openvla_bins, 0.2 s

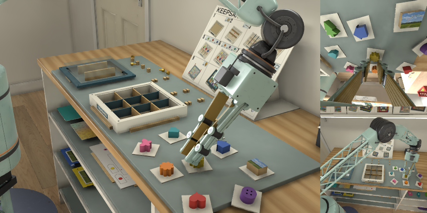R 78 105 930, -55 81 22, 25 42 -87, 25. Base. Camera 546, 0 -91 -43

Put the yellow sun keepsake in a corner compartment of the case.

128 125 127 128 128 128 22 128 128 128
